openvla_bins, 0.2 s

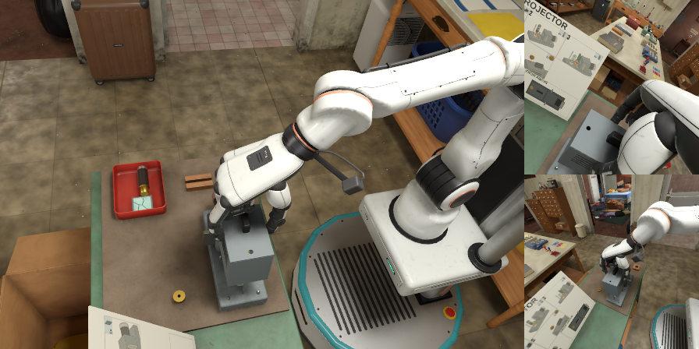R -31 101 750, -11 68 72, -96 11 -24, 49, tips 21 18 177, 21 113 178, 9 64 89, -14 61 79, -31 59 72. Base. Camera 893, 11 -61 -78

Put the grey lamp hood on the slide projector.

125 143 147 128 128 128 65 128 128 128 128 128 128 128 128 128 128 128 128 128 128 128 128 128 128
